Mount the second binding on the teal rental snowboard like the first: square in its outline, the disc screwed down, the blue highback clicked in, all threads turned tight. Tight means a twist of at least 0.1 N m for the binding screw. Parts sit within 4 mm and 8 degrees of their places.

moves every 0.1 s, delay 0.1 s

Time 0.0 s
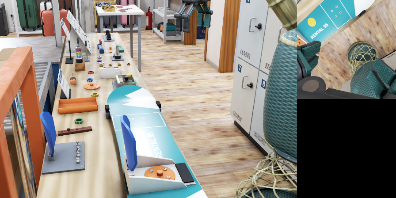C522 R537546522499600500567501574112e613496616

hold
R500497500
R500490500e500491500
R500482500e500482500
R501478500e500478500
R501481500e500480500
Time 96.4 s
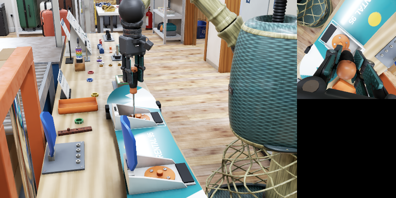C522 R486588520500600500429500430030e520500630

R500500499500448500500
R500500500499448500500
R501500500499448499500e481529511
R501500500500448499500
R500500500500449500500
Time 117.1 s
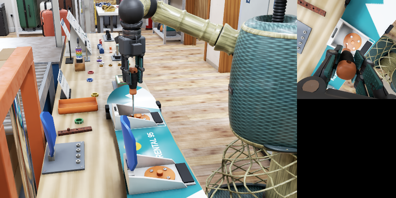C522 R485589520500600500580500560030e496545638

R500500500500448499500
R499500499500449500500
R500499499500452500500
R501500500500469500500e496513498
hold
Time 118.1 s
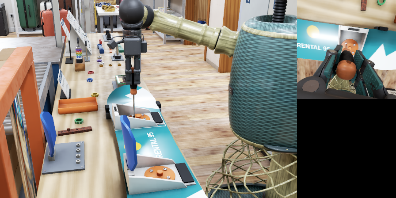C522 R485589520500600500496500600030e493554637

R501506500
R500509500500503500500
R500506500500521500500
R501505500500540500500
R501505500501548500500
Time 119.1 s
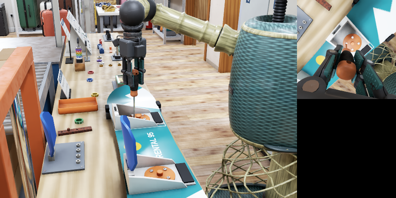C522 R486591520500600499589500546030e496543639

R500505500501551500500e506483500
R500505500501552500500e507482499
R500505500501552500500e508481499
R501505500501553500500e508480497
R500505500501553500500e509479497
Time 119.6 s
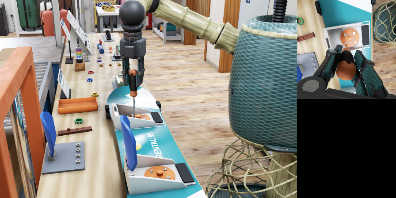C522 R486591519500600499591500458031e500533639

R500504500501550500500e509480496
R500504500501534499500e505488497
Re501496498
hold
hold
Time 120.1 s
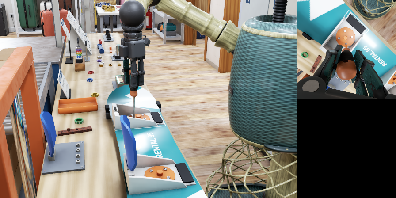C522 R486591519500600500556500417030e503528638

R500503500500499500500
R500502500500496500500
R500498500500496500500
R500494500500497500500
R499492504500492500500
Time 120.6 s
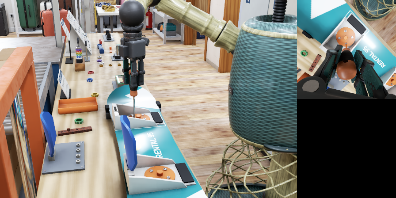C522 R486590519500600500560500420030e503528638

R498493508500483500500
R498497508500470500500
R499499506500458500500
R499499504500453500500e492521505
R499499505500452500500e491524504
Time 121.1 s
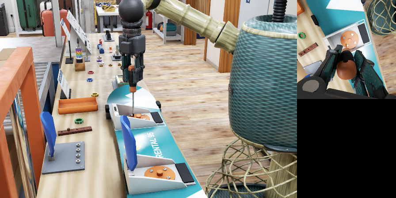C522 R485588523500600500595500469030e500535642

R498500506500452500500
R499500505500452500500
R499500505500453500500
R499500505500452499500
R499499505500452499500e494519503
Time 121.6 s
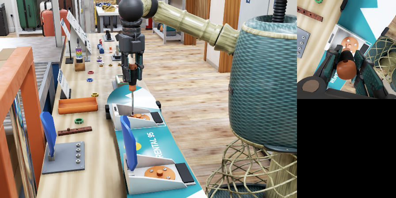C522 R485588526500600500588500548030e498543644

R499499505500452500500e494520502
R499500505500452500500
R499500505500452500500
R499499505500452500500
R499499505500456500500e497514502
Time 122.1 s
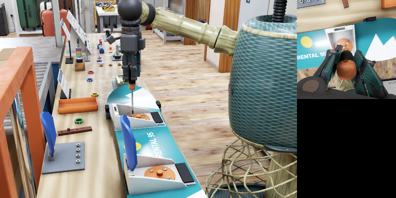C522 R484588529500600500507500600030e495554646

R499500503500472500500
hold
hold
hold
R501502499e501496501
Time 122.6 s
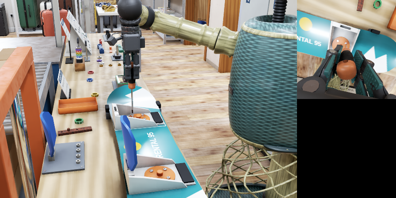C522 R484588530500600500482500598030e494556646

R501504499e502493501
R501506499e503491502
R501507500500503500500e504489503
R501505500500522500500e504488503
R501504500500541500500
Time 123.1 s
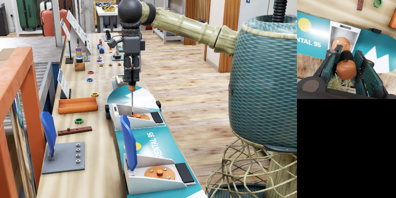C522 R484590530500600500496500600030e496551648

R501504499501550499500
R501503499501552500500
R501503499501552500500e506484501
R501503499500552500500
R500503499500552500500
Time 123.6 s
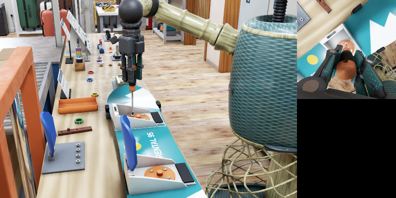C522 R484590529500600500573500568030e499543648

R500503499501552500500e506484499
R500503499501552500500
R500503499501552500500
R501503499501553500500
R501503499501554500500e509480497
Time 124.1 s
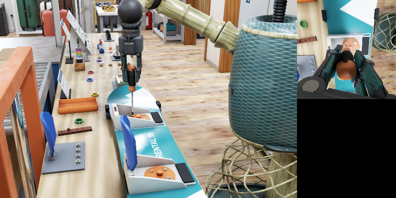C522 R484590529500600500597500477030e503533648

R501503499501555500500
R500503499500554500500
R500503499500554500500
R500503499501554500500e511479494
R500503499501555500500
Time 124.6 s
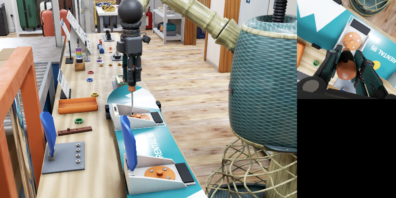C522 R484590529500600500521500402030e511518645

R500503500500555500500
R500503500500555500500
R500503500501555500500
R500503499501555500500e517474486
R500503500501554500500
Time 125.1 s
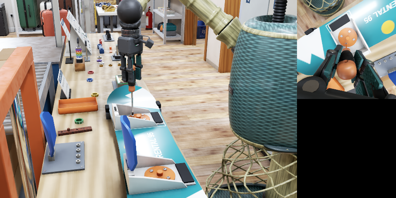C522 R484590529500600499427500432030e519504640

R500503500501555500500
R500503500502555500500
R501503500502542500500
R501503500502521500500e507491491
R501503501
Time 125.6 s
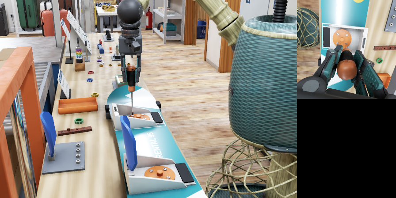C522 R484590529499600499400499505030e529492633

hold
hold
R501498500501496500500
R501494500501489500500
R500494500500472499500
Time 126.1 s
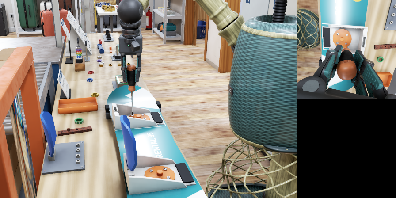C522 R484589529500600500400500498030e528493634

R500497499500457499500
R499500500500450500500
R500500500499449500500
R501499500499448500500
R500500500500448500500
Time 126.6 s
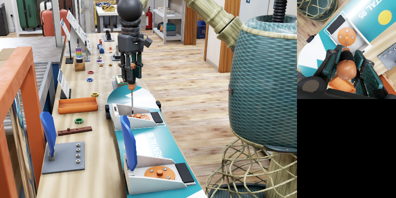C522 R484589529500600500433500426030e520503640

R500501500500449499500e482528509
R500500499500449499500
R500500500499449500500
R500499500499448500500
R500500500500448500500
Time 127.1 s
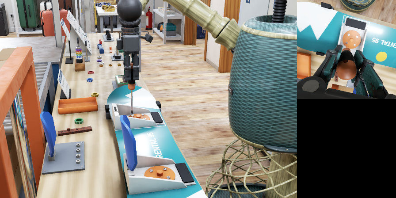C522 R484588529500600500533500406030e510519646

R500500500500448500500e486525504
R500500500500448500500
R500500500500449499500
R501500500500449499500
R500500499500448500500
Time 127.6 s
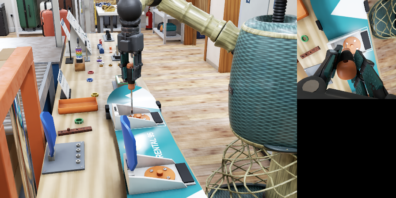C522 R484588529500600500597500475030e504531648

R500500500500448500500e490523501
R500500500500448500500
R500500500500448499500
R501499500500449499500
R501500499499449500500
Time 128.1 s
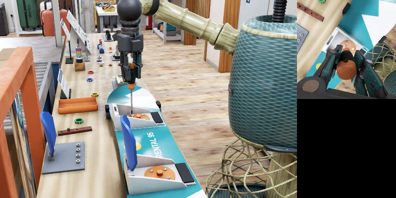C522 R484588530500600500574500567030e499542648

R500500500499448500500e493520499
R500500500500448500500
R500500500500452500500
R500500499500470500500
hold
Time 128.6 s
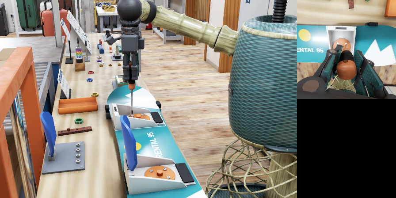C522 R484588530500600500500500600030e496551647

R501500500
R501499500500500500500
hold
R501500500
R501502499
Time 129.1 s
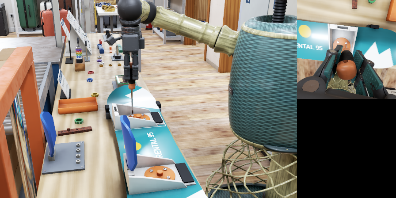C522 R484588530500600500498500600030e496550647

R501502499
R501502500
R501505500
R500508500500503500500
R500506500501522500500e500499500
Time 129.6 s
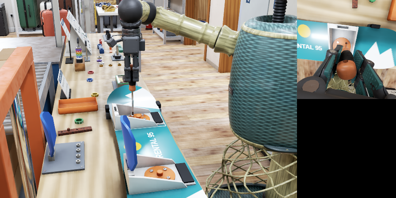C522 R484591530500600500499500600030e496551648

R501504499501542500500e502492500
R501504499501551500500e505485502
R501504499501553500500e506483501
R500504499501554500500e506484501
R500504499501553500500e506484500
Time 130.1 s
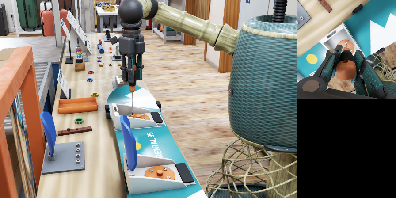C522 R484591529500600500579500562030e499544648

R500504499501553500500
R500504499500553500500
R500504500500553500500
R500504500501554500500e507482498
R500504499501553500500
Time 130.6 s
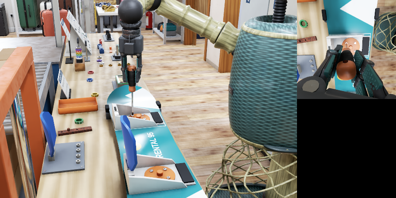C522 R484591529500600499594500467030e503533648

R500504499501553500500
R500504499501554500500
R500504500500553500500e510480496
R500504500500553500500e510481496
R500504500500553499500
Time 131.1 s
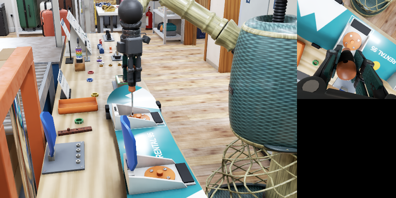C522 R484591529499600500524500403030e509521645

R500504500501553500500
R500504499501553500500
R500504500501554500500e514477491
R499504500501554500500
R499504501501553500500
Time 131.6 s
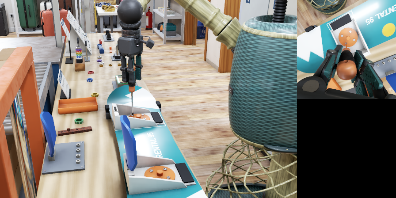C522 R484591529500600499431500427030e517508641

R500504501501553500500
R501504501501553501500
R501504501502550500500e518475483
R500504500502531500500
R500504500501512499500
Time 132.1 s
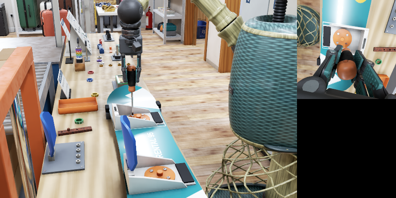C522 R484591529500600499400500504030e526495635

hold
hold
R501499500501496500500
R501494500501489500500
R500493500501473499500
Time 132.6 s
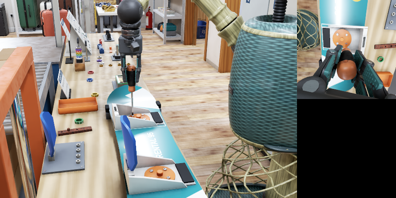C522 R484590529500600500400500499030e526495635

R500496500500457499500
R499500500499450500500
R500500500499448500500
R501499500500449500500e481528512
R500500499500448500500
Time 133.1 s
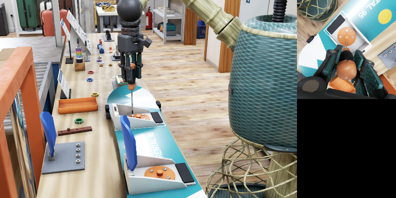C522 R484589529500600500439500421030e516508642

R500501500500449499500
R500500500499449499500
R501499500499448499500
R500500500500448500500
R500500499500449500500e487525504
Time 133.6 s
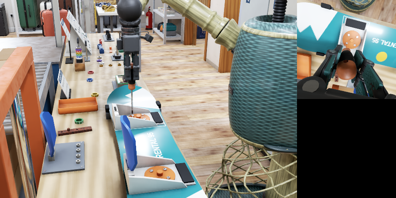C522 R484589529500600500532500405030e509521646

R500500499500449500500
R500500501500448499500
R501500500500448499500
R501500499499448500500
R500500500499449500500e490522502
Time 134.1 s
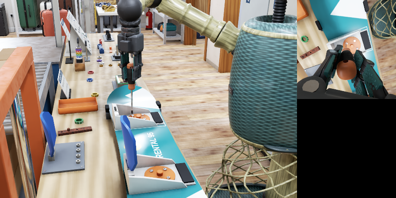C522 R484589529500600500594500465030e504531647

R500500500500449500500
R500500500500448499500
R501500499500448499500
R500500500500448500500e492521499
R500500500500448500500
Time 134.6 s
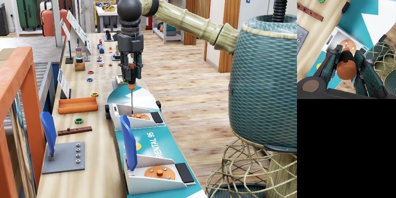C522 R484589530500600500575500566030e498544648

R500500500500449500500
R501499499500449500500
R501500500500452500500e494518497
R500500500500470499500
R500501500500489499500
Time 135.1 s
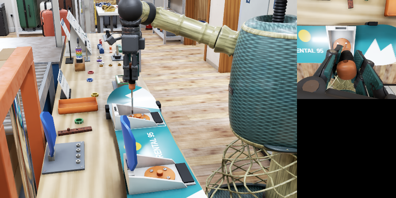C522 R484589530500600500503500600030e496552647

hold
hold
R500501500
R501503500
R502507500
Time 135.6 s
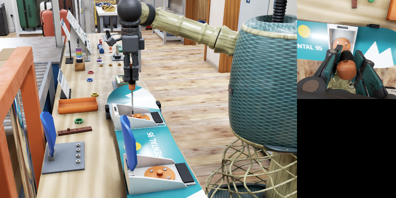C522 R484590530500600500499500600030e495553647

R501509499500504501500
R500506499500522500500
R500504500500542500500
R501504500500551500500
R501504499501552500500e505485501
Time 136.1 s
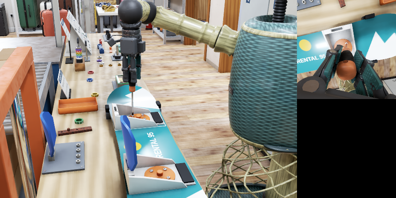C522 R484591530500600499550501587030e497548648

R500504499501552500500e504487499
R500504499501553500500e505485499
R501504499501553500500e506483499
R501504499501553500500e506483498
R500504499501553499500
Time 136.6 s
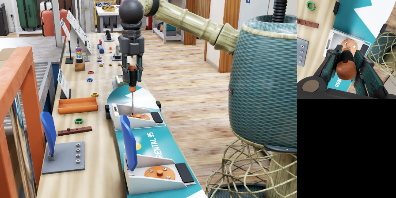C522 R485591529499600500600501507030e500540648

R500504499501553499500
R500504499501553500500
R501504499501553500500e508481497
R500504499501553500500
R500504500500552499500
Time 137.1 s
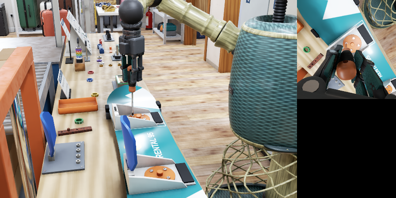C522 R484591529499600500568501426030e504530647

R500504500500553499500
R500504500500553500500e510480495
R500504499501553499500
R500504499501553499500
R500504500501553500500
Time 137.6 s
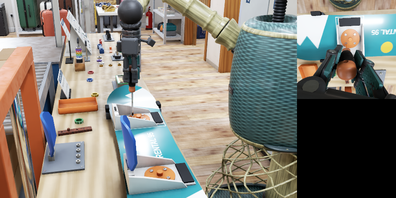C522 R484591529500600500476500403030e510518645

R500504500501553500500e514477491
R500504501501553500500e514478490
R500504501501553500500
R500504501501553500500
R501504500502549499500
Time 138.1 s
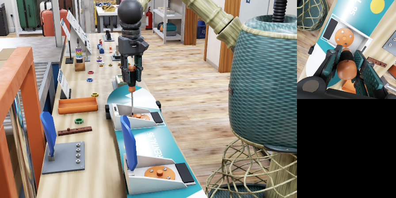C522 R484591529499600499403499476030e521502639

R500504500502531499500
hold
R501504501501502499500
hold
hold
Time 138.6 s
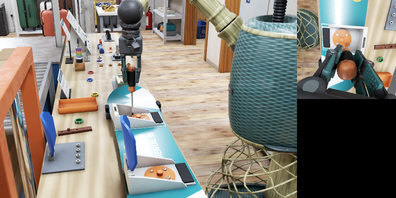C522 R484591529499600499400499504030e524497636

R500499500501496499500
R500494500501490499500
R500493500500473499500
R501496500499457500500e483524514
R500500501500450500500e480528514
